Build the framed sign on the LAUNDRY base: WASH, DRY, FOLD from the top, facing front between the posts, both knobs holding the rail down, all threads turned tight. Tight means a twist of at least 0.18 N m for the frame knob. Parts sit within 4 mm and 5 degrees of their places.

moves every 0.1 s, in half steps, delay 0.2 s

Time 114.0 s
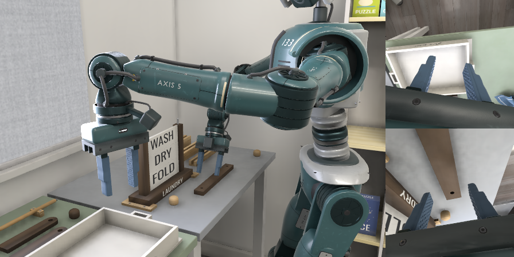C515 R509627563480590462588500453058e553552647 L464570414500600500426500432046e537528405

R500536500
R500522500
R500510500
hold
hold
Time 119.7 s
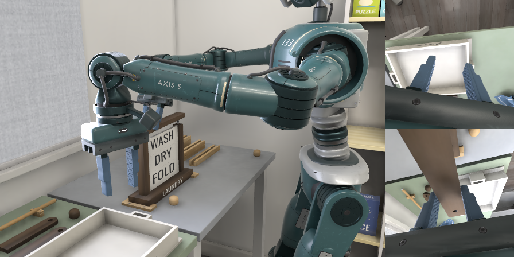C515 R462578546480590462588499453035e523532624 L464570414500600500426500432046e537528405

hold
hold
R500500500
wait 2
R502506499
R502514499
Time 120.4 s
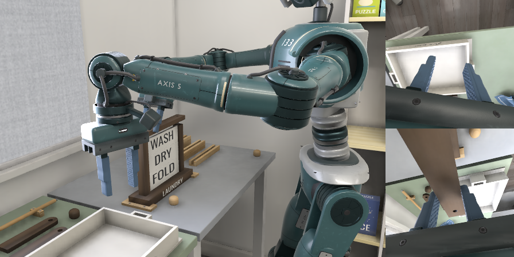C515 R462579546480590462588499453035e523533624 L464570414500600500426500432046e537528405

R502518499
R499518498
R499514498
R500510500
hold
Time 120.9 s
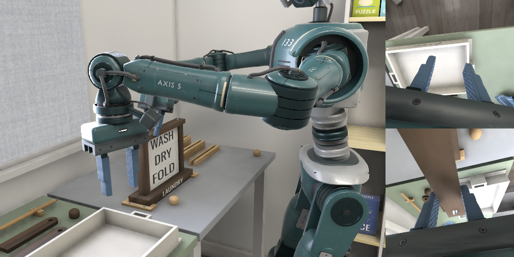C515 R462583546480590462588499453035e524535623 L464569414500600500426500432046e537528405

hold
R500500500500500500500
hold
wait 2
R500500500500500500519
hold
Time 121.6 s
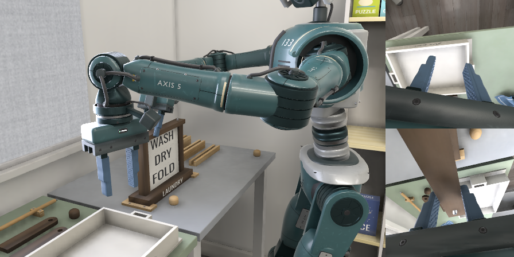C515 R463583546480590462588499453035e524535623 L464570414500600500426500432046e537528405

hold
hold
hold
hold
L499502503500502500500
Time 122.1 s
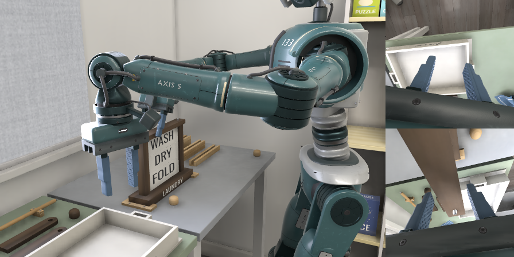C515 R463583546480590462588499453054e524535623 L464570414500600500426500432046e537528405

R500496500 L502506511500506500500
R501486502 L505512523500514500500
R501468502 L507518538500522500500
R506456506502498499500 L508526556500532500507
R517454513503496501500 L511534575502542499500
R532462522504496500500 L512540589502550499500
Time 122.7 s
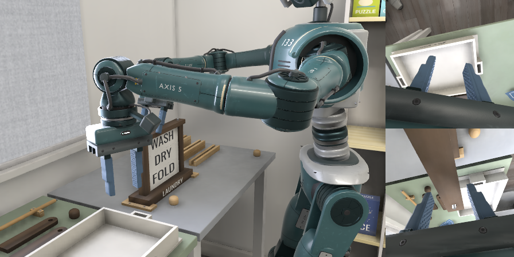C515 R463577547480590462588499453054e524532624 L465573422500600499417499445048e538529405

R552476539507492500500 L515544597502556499500
R571494550507490500497 L516546598500558500500
R590514562510486501500 L516546598500556500500
R598526569512484500500 L514544599502556499500e473514521
R599530570512484497500 L514544595502554499500e469516526
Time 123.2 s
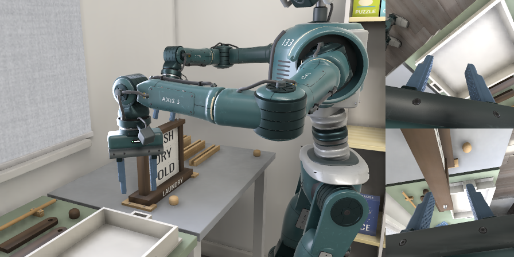C515 R478573557482592466592504460051e532529637 L469585447500600499400500491053e533535409

R597530567511486498500 L513542590502552499500
R596528565511486498500 L514544592502552499500
R597530567511484498500 L515544597500556500500
R601532572512484497500 L516546598500556500500
R602534574512484497500 L515546597502556499500
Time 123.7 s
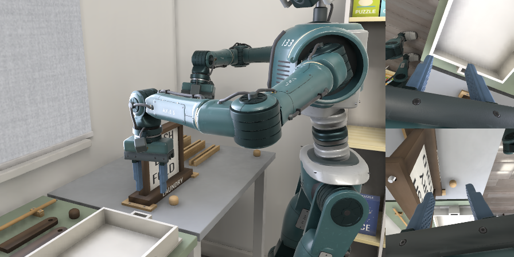C515 R504580576486596474596507474051e553530653 L472597472500600499409500540053e524541418

R598538576511484498500 L514544592502554499500
R591542576511482498500 L513542590501552502500e466522556
R581546575510484496500 L514544595501552502500e466520563
R572550575510484496500 L513544598502556499500
R569554578510486496500 L515546597502556499500
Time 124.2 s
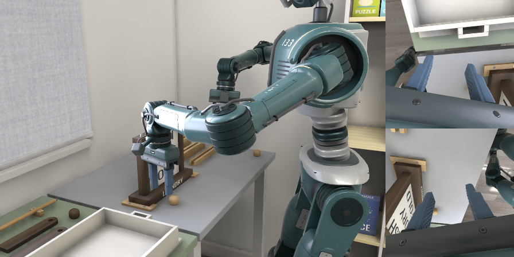C515 R528591596490598482599508489051e582527663 L476608497500600500439500579053e515548433

R568556580510486496500 L515546597500556500500
R569558582511484495500 L514544595500554500500
R571562585512482497500 L514540588501550502500
R572562587511482498500e571468485 L511532571503540501500
R571560585510484496500e558474483 L508524551500530500500e492504547
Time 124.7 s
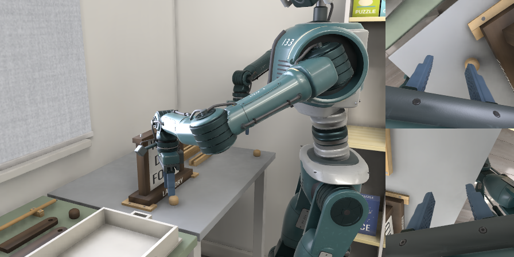C515 R547606618495599490600505504051e605520662 L480620522500600500485500599053e509555454

R566556581510486496500 L505516535500522500500
R560552571509486495500 L502510522500514500500
R550542559507488496500
R538532547506492499500
R527522533504494500500 L500500500
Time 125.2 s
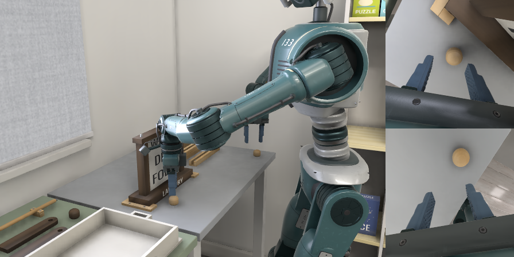C515 R563621638499600498598501518051e615514659 L481624531500600499503501600053e507556462

R517514520
R508506509502498499500
hold
hold
hold
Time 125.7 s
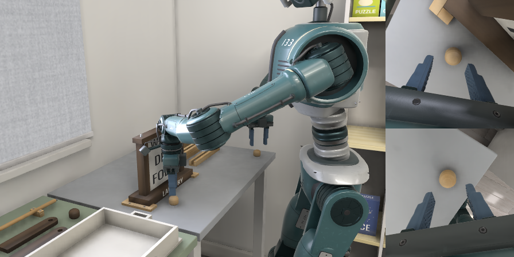C515 R568624643500600500598500521051e616513659 L481624531500600500503500600053e507556462

hold
R496506505 L499502503
R496516509 L498508508
R497530511 L497522511
R496538509 L499534510
R499542506 L500540504
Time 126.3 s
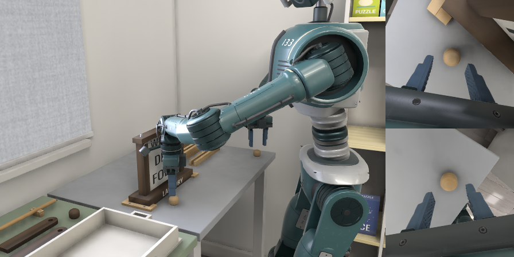C515 R567627644500600500598500521051e613515660 L481626533500600500502500600053e508557464

R501540502 L501538502501500502500
R500532500 L500530500
R500522500 L500520500
L500510500
hold
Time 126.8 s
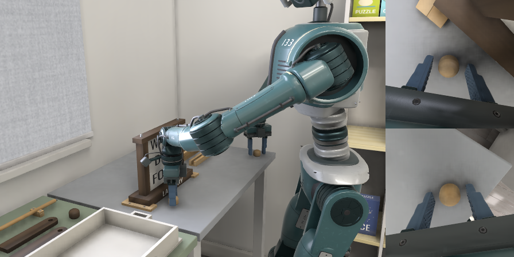C515 R567637645500600500598500521051e606520662 L481635533500600500502500600053e510561466

hold
R500500500499500498496 L500500500500500500496
hold
R500500500500500500500 L500500500500500500496
R500500500500500500496 L500500500500500500496
L500500500500500500496
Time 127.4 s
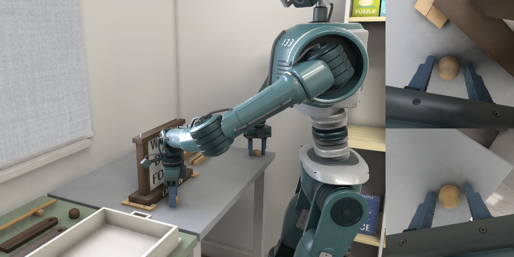C515 R567637645500600500598500521047e606520662 L481635533500600500502500600047e510561466

R500500500500500500496 L500500500500500500496
L500500500500500500496
R500500500500500500496 L500500500500500500496
L500500500500500500496
R500500500500500500496 L500500500500500500496
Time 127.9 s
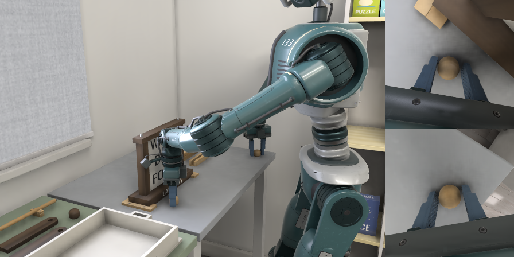C515 R567637645500600500598500521035e606520662 L481635533500600500502500600037e510561466

L500500500500500500496
R500500500500500500496 L500500500500500500496
L500500500500500500496
hold
hold
hold
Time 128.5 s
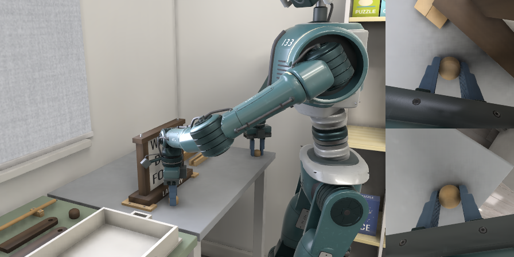C515 R567637645500600500598500521031e606520662 L481635533500600500502500600031e510561466

R500494500 L500494500
R500484500 L500484500
R497470499 L499470498
R493458497500498500500 L499458498500498500500
R483446487500490500500e531486490 L497442499502490499500
R471438476501482502500 L498432497500480500500e486470485
R454432460500472500500 L498426492500470500500e487466482
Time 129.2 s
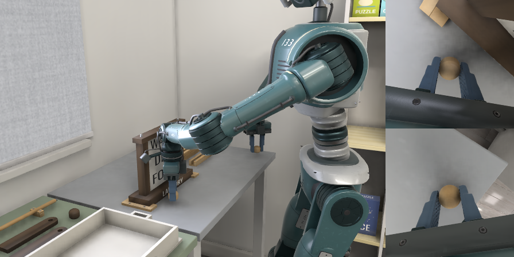C515 R566630645500600500598500522031e612516660 L481628533500600500501500600031e508558464

R438430449500462500500 L496424493499460498500
R421430436500452500500 L494422490499452498500
R415432430500448500500 L494422490500446500500
R413432427500446500500 L495420489500444500500
R413432427500446500500 L494420487500444500500
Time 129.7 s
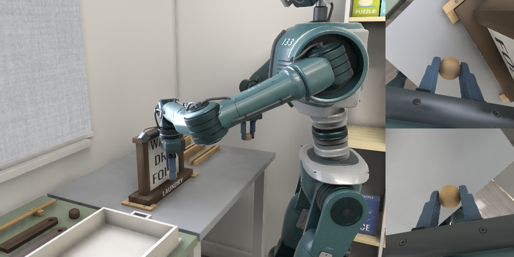C515 R550611631500600500585500553031e606519662 L480608531500600500468500595031e505550460

R415436430500448500500 L494420487500444500500
R417438434500450500500 L494422490500444500500e490466492
R416436432500450500500 L489426490499444498500
R412432430500448500500 L483430492499444498500
R410432426500446500500e373502470 L471442494500444500500
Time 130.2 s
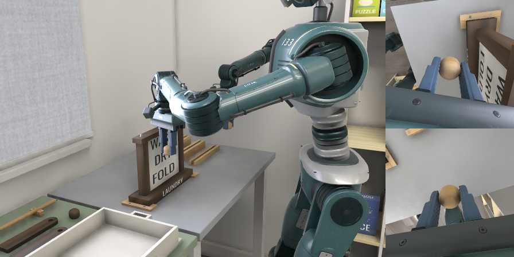C515 R528594613500600500551500586031e580528662 L478587528500600501425499567031e503542457

R411434428498446501500 L458456497498444501500
R410440433501448502500 L444470501498444501500
R407448437501450502500 L436482506500446500500
R402466447500450500500 L437490508501454502500
R401482457498450501500 L448494506499464503500
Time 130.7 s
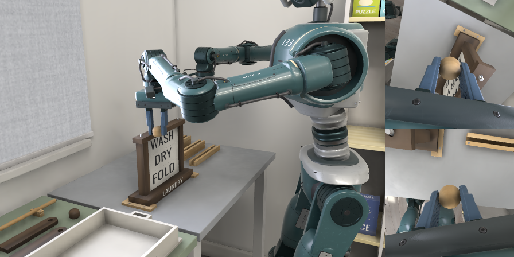C515 R505576594500600500505500600031e548527651 L468575527500600500402500521031e501537463

R410500471499458503500 L463496504499474503500
R422510484501466502500 L476496503500484500500
R444512492501476502500 L488498500
R463510497501484502500 L497500499500498500500
R483506499
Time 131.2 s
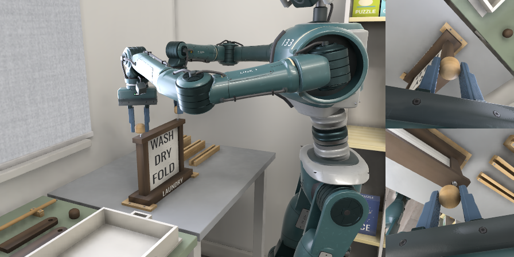C515 R482574585501600500467500594031e533527638 L457573528501600500400501495031e500535468

hold
hold
R505502504 L500502507
R511502507 L501502516
R518504510 L502504529
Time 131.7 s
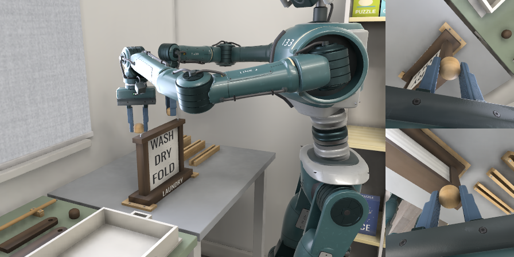C515 R479574584500600500462500593031e532528637 L457573528500600500400500495031e500535469

R524506513 L501506537
R521508511 L502510534
R515508509499500498500 L501510525501500502500
R509508504 L501508513
R506506501 L500506504
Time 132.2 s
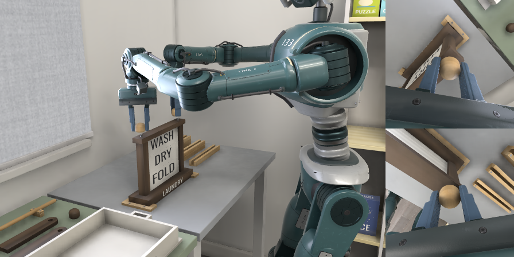C515 R483576587500600500462500593031e536528641 L458575536500600500400500495031e500535476

hold
L500502500
hold
hold
hold
R497502499
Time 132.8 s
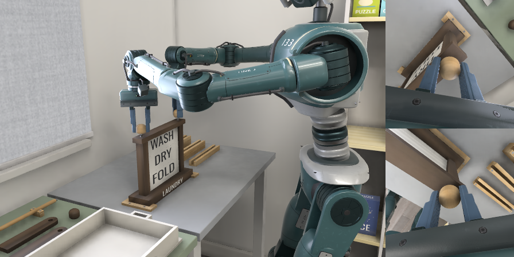C515 R484577587500600500462500593031e536529641 L458576537500600500400500495031e500536476

R497504499
R499506498
R500508500
R500508500
R500510500
R500508500
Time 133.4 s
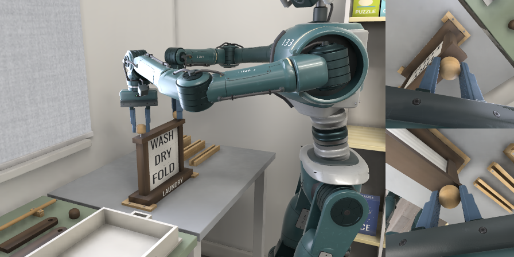C515 R484579587501600500462500593031e536530641 L458576537500600500400500495031e500536476

R500500500
hold
hold
hold
hold
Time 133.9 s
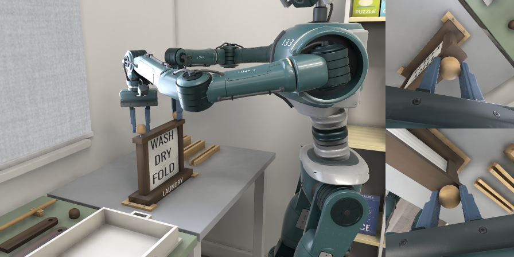C515 R484579587500600500462500593031e536530641 L458576537500600500400500495031e500536476

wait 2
L500502500
L500504500
L500506500
L500508500
L500510500
L500510500
L500508500
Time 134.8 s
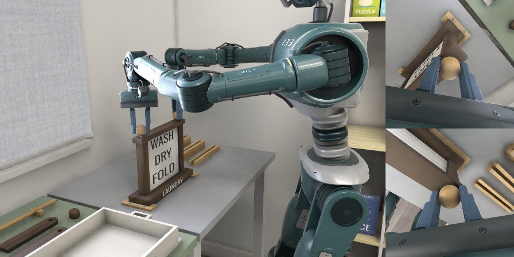C515 R484579587500600500462500593031e536530641 L458577537500600500400500495031e501536476

L500500500
hold
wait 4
R500500500500502500500 L500500500500502500500
R500500500500530500500 L500500500500530500500
R500502500500568500500 L500502500500568500500
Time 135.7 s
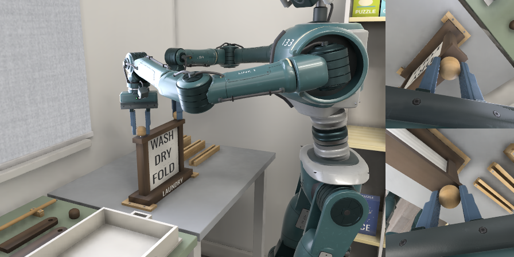C515 R484579587500600500462500593031e536530641 L458578537500600501400500495031e501537476

R500502500500590500500 L500504500500590500500
R500504500500594500500 L500504500500594500500
R500504500500594500500 L500504500499594498500
R500502500500596500500 L500504500499594498500
R500502500500596500500 L500502500500594500500
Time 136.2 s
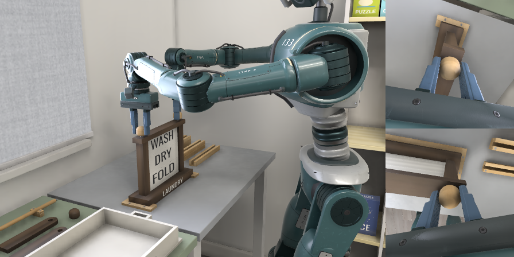C515 R484579587501600500527500596031e536531641 L458578537499600501418499557031e500535476

R500502500501594502500 L500502500500596500500
R500502500501594502500 L500504500499596498500
R500502500500596500500 L500504500499594498500
R497502499500596500500 L501502497500594500500
R497502499500594500500 L501502497500594500500
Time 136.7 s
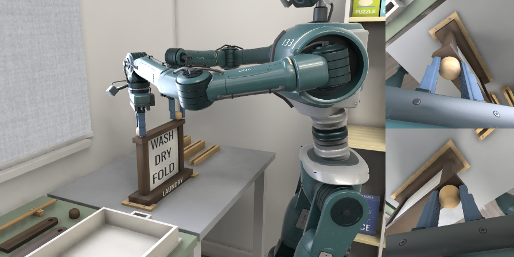C515 R484579587500600500591500542031e536532641 L458578537500600500490499599031e500534476

R500502500500594500500 L499502498499594498500
R500502500501596502500 L500502500499594498500
R500502500501596502500 L500502500499594498500
R500502500500594500500 L500502500500594500500
R500502500500594500500 L499504498500596500500
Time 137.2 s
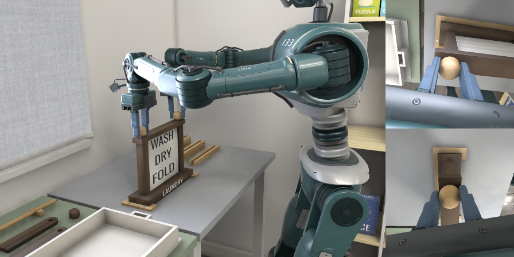C515 R484579587501600500591499458031e536533640 L458578537500600501568500573031e500533475

R499502498501594502500 L499502498500596500500
R499502498501594502500 L499502498500594500500
R498502501500596500500 L500502500500594500500
R498502501500596500500 L500502500500594500500
R500502500500596500500 L500504500500594500500
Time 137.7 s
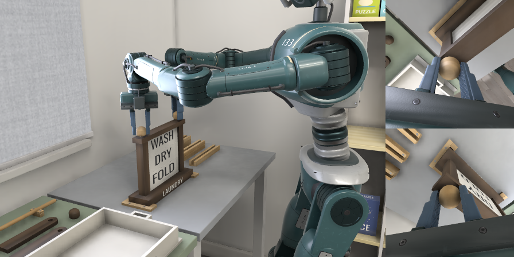C515 R484579587500600500527500404031e537535640 L458578537500600501600500495031e500533475

R500500500500594500500 L500502500499596498500
R500502500500594500500 L500502500499596498500
R499502498502594499500 L500502500500594500500
R499502498502596499500 L499502498500594500500
R500500500500596500500 L499502498499594498500
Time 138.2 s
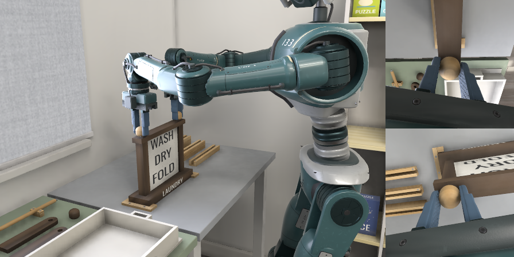C515 R484579587500600499445500417031e537537640 L458578537500600501561501421031e500532475

R500502500500594500500 L500502500499594498500
R500502500500594500500 L500502500500594500500
R500500500500596500500 L500502500500596500500
R500500500500596500500 L499502498500594500500
R498502501500570500500 L500502500500570500500
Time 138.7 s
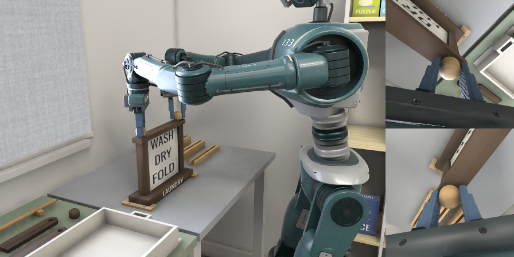C515 R484579587500600500401500488031e537539639 L458578537500600501481501402031e500531474

R498500501500534500500 L500502500500534500500
hold
hold
R500500500500500500511 L500502500500500500511
hold
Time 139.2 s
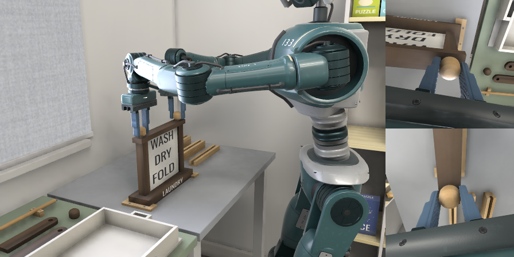C515 R484579587500600500404500529031e537540639 L458578537500600501443500418031e500531474

hold
hold
L500500500
R500502500500468500500 L500500500500468500500
R500502500500420500500 L500500500500420500500
R500500500500388500500 L500500500500388500500e499502503
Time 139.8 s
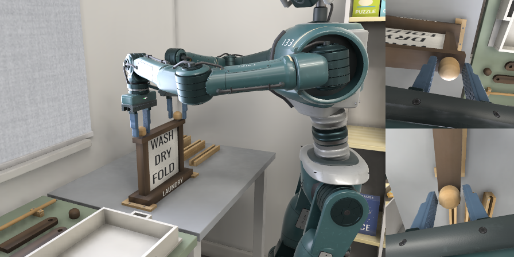C515 R484579587500600500404500527042e537540639 L458578537500600501445500417042e500532474

R500498500500380500500 L500500500500380500500
R500500500500378500500 L500500500500378500500
R500500500500378500500 L500500500500378500500
R500500500502376499500 L500500500500376500500e499504503
R500500500502376499500 L500500500500376500500
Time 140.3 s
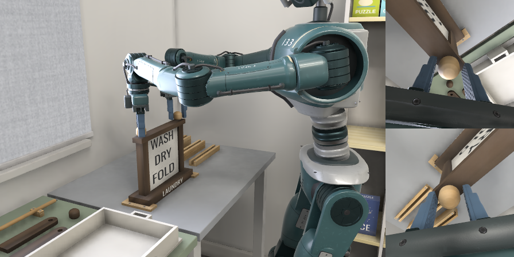C515 R484579587500600500426500432042e537537640 L458578537500600501542501409042e500533475

R499500498499376498500 L500498500500376500500
R500500500499378498500 L500500500500378500500
R500500500500378500500 L500500500499378498500
R500500500500378500500 L500500500500378500500e500506504
R500500500499378498500 L500500500500378500500
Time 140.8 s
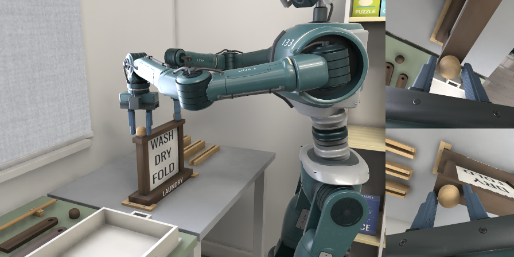C515 R484579587501600500529500404042e536536640 L458578537500600501600500498042e500536476

R500500500499378498500 L500500500500378500500
R500500500500376500500 L501502502500376500500
R500500500500376500500 L501500502500376500500
R500500500499378498500 L500500500500378500500e502508503
R500500500499378498500 L499500498500378500500
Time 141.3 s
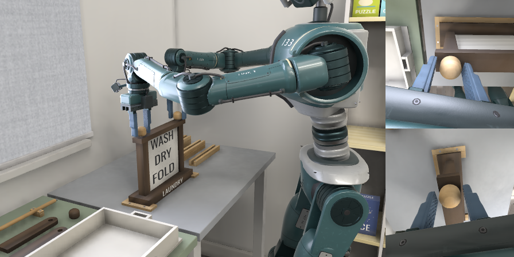C515 R484579587500600500599500484042e536534640 L458578537500600501546500589042e501539477

R500500500500378500500 L500500500500378500500
R500500500500378500500 L501500502500378500500
R500498500499376498500 L500500500500378500500e501510509
R500500500499378498500 L500500500500378500500
R500500500500408500500 L500500500500408500500
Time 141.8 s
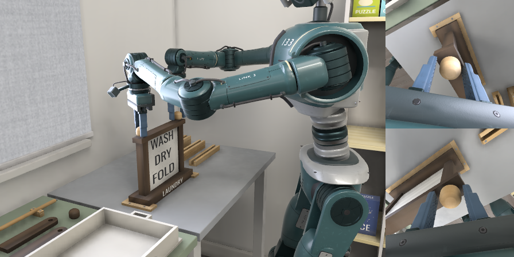C515 R484579587500600500558500581042e536532641 L458578537500600501441499580042e502542478

R500500500500456500500 L501500502500456500500
L500500500
R500500500 L500500500500498500500
R500500500500500500500
hold
